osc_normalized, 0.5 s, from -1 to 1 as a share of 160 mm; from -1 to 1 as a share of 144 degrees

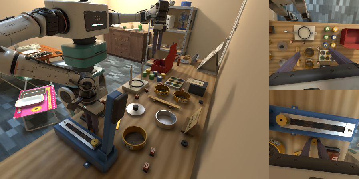R 331 -356 21, 0 0 -100, -98 18 0, 27. L 458 224 288, 0 0 -100, 0 100 0, 128. Base. Camera 658 -700 524, -30 80 -52, 92 38 5

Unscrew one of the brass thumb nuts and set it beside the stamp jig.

[-0.001, -0.003, -0.046, 0.001, 0.003, 0.000, 0.29, 0.000, 0.000, 0.000, 0.000, 0.000, 0.000, -1.00, 0.000, 0.000, 0.000]
